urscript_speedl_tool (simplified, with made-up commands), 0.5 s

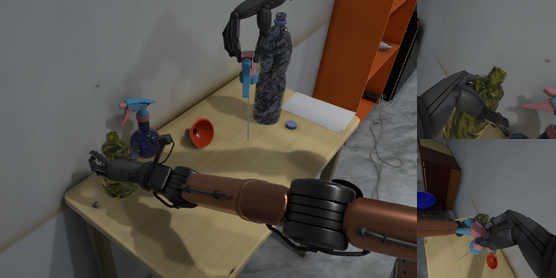R 77 299 597, 0 96 -29, -99 4 12, 12, tips 13 27 106, 17 52 107, 2 51 107, -10 69 102. L -206 584 661, -39 17 91, 92 0 39, 81, tips 12 10 103, 18 -87 105, 4 -89 105, -10 -90 102. Camera 1421, 2 63 77, 100 -3 0

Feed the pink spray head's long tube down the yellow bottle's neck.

right: speedl(in_tool([0.000, 0.000, 0.000, 0.00, 0.00, 0.00]), a=5)
right: rq_move(255)
right: set_thumb([0.000, 0.000, 0.000])
right: set_index([0.000, 0.000, 0.000])
right: set_middle([0.000, 0.000, 0.000])
right: set_ring([0.000, 0.000, 0.000])
left: speedl(in_tool([0.000, 0.000, 0.000, 0.00, 0.00, 0.00]), a=5)
left: rq_move(121)
left: set_thumb([0.000, -0.046, 0.003])
left: set_index([-0.002, 0.048, 0.002])
left: set_middle([0.000, 0.046, 0.000])
left: set_ring([0.000, 0.033, 0.001])
